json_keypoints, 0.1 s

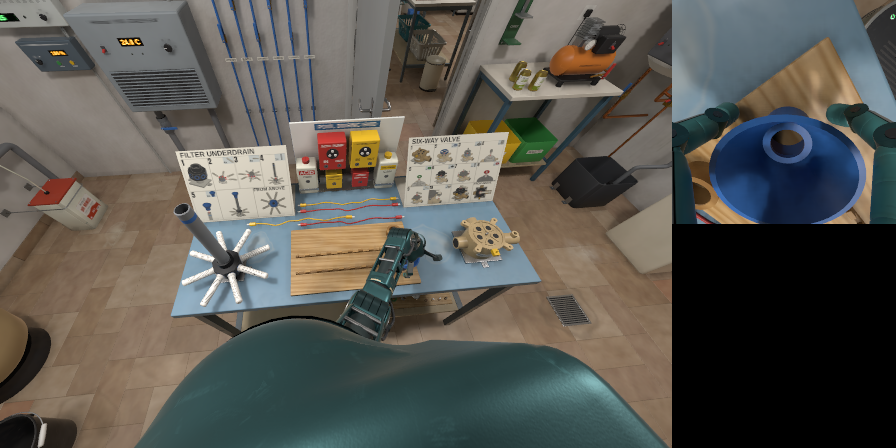R 350 -438 888, 2 -4 -100, -8 100 -4, 92, tips 0 -56 153, 46 27 152, -46 27 153. Base. Head -26 55. Camera 95 -32 1711, 52 -25 -82, -44 -90 0
{"arm": {"points": [347.5, -433.3, 1008.2, 354.8, -494.1, 890.8, 346.1, -382.5, 885.9], "thumb": [0.0, -55.9, 152.5], "index": [46.2, 26.7, 152.5], "middle": [-46.5, 26.8, 152.5]}, "base": [0.0, 0.0, 0.000], "head": [-0.451, 0.960]}

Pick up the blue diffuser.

{"arm": {"points": [347.3, -432.8, 1008.2, 354.2, -489.9, 890.7, 346.1, -385.9, 886.1], "thumb": [0.0, -51.9, 152.5], "index": [42.2, 24.7, 152.5], "middle": [-42.5, 24.8, 152.5]}, "base": [-0.1, 0.0, 0.000]}
